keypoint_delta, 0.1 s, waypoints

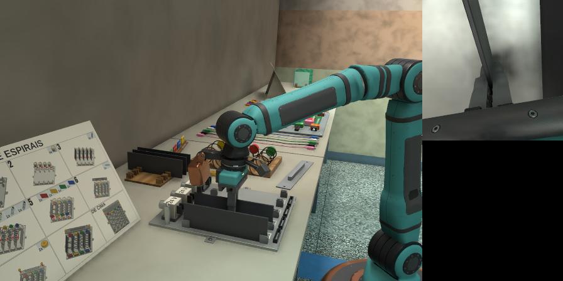R 67 455 918, 0 100 0, -34 0 -94, 3. Base. Camera 1348, 1 27 96, 100 -2 0

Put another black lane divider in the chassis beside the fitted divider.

R500501499506500513496500487 B500499500
